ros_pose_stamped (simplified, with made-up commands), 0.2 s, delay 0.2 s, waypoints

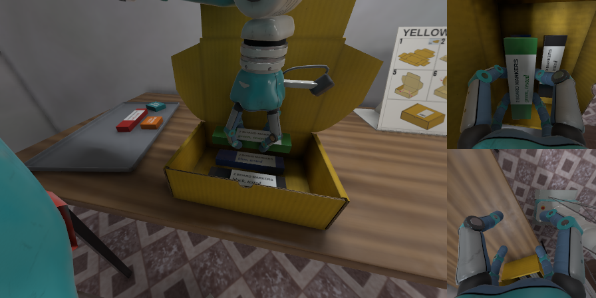R 407 -198 924, 0 -1 -100, -72 70 0, 79, tips 0 -46 123, 46 0 123, 0 46 123, -46 0 123. L 380 179 861, 11 6 -99, -31 -94 -10, 50, tips 0 31 123, 33 0 122, 0 -33 122, -32 0 122. Base. Head 40 36. Camera 145 56 1020, 62 52 -59, 64 -77 0
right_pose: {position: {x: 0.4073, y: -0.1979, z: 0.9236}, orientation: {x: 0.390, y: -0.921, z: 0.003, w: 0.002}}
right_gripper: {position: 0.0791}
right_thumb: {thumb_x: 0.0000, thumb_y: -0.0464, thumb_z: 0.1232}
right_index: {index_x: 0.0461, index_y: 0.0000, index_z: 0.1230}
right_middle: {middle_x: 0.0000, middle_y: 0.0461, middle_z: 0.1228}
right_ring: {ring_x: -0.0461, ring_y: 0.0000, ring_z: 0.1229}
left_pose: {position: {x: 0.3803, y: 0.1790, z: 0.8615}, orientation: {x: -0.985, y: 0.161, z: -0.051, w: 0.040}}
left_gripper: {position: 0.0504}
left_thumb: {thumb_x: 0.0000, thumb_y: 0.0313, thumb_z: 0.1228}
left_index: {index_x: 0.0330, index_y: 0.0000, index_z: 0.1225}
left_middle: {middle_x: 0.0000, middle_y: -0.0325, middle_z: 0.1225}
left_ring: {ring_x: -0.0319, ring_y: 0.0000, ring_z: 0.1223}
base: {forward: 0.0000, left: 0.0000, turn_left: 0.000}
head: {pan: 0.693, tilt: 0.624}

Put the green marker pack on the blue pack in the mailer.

right_pose: {position: {x: 0.4075, y: -0.1975, z: 0.9232}, orientation: {x: 0.391, y: -0.920, z: 0.003, w: 0.001}}
right_gripper: {position: 0.0789}
right_thumb: {thumb_x: 0.0000, thumb_y: -0.0466, thumb_z: 0.1231}
right_index: {index_x: 0.0468, index_y: 0.0000, index_z: 0.1227}
right_middle: {middle_x: 0.0000, middle_y: 0.0464, middle_z: 0.1228}
right_ring: {ring_x: -0.0459, ring_y: 0.0000, ring_z: 0.1228}
left_pose: {position: {x: 0.3803, y: 0.1785, z: 0.8330}, orientation: {x: -0.985, y: 0.161, z: -0.052, w: 0.040}}
left_gripper: {position: 0.0358}
left_thumb: {thumb_x: 0.0000, thumb_y: 0.0176, thumb_z: 0.1185}
left_index: {index_x: 0.0141, index_y: 0.0000, index_z: 0.1163}
left_middle: {middle_x: 0.0020, middle_y: -0.0135, middle_z: 0.1165}
left_ring: {ring_x: -0.0143, ring_y: 0.0000, ring_z: 0.1164}
base: {forward: -0.0001, left: 0.0000, turn_left: 0.001}
head: {pan: 0.691, tilt: 0.624}
